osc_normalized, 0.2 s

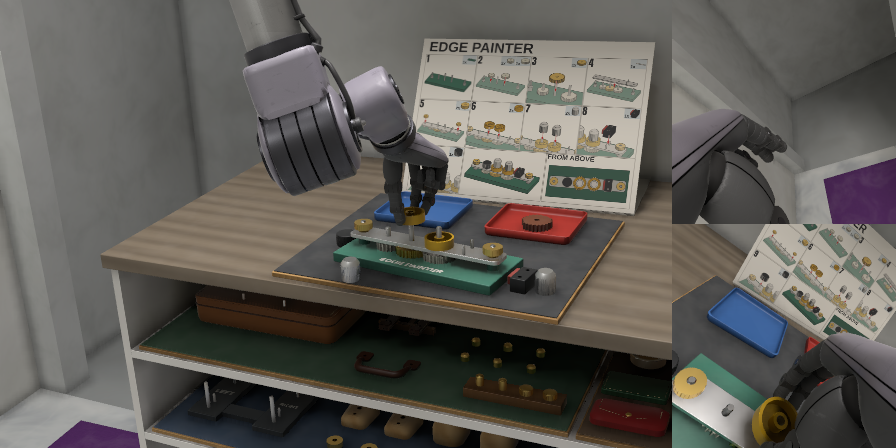R 360 -402 97, 0 1 -100, 87 -49 0, 37, tips 15 20 124, 23 72 125, 5 72 125, -12 43 56, -28 39 51. L 592 425 230, 0 0 -100, -100 0 0, 96, tips 15 12 123, 26 -105 124, 5 -106 125, -16 -106 122, -40 -102 103. Base. Camera -985 -478 599, 92 13 -36, 11 -99 -7

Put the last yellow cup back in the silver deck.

[0.002, -0.003, -0.019, 0.000, 0.000, 0.000, 0.53, 0.000, 0.000, 0.000, 0.000, 0.000, 0.000, 0.000, 0.000, 0.000, 0.000, 0.000, 0.000, 0.000, 0.000, 0.000, 0.000, 0.000, 0.000, 0.000, 0.000, 0.000, -1.00, 0.000, 0.000, 0.000, 0.000, 0.000, 0.000, 0.000, 0.000, 0.000, 0.000, 0.000, 0.000, 0.000, 0.000, 0.000, 0.000, 0.000, 0.000]
